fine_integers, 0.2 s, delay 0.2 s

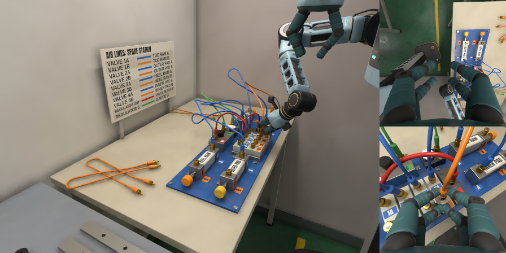R 405 -141 88, 46 -50 -74, -70 -71 5, 7, tips 18 -10 130, 19 13 131, -19 5 130, -19 -4 130. L 347 202 437, 0 0 -100, 96 -28 0, 26, tips 18 21 131, 19 -21 131, -19 -21 131, -19 21 131. Base. Camera 457 795 495, 26 -88 -40, -96 -27 -2
40460,-14135,8842,24764,-9847,9381,735,1842,-1029,13026,1857,1326,13137,-1857,463,12979,-1857,-435,12973,34652,20160,43681,-25078,-18888,6,2556,1832,2076,13069,1857,-2101,13100,-1857,-2056,13107,-1857,2094,13129,0,0,0

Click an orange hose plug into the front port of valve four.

40420,-14135,7660,24742,-9777,9331,0,1837,2164,10927,1857,-3331,9245,-1857,-3437,9284,-1857,3458,9280,34676,20178,43662,-25070,-18882,7,2558,1833,2073,13071,1857,-2176,13097,-1857,-2037,13112,-1857,2110,13134,-7,3,5
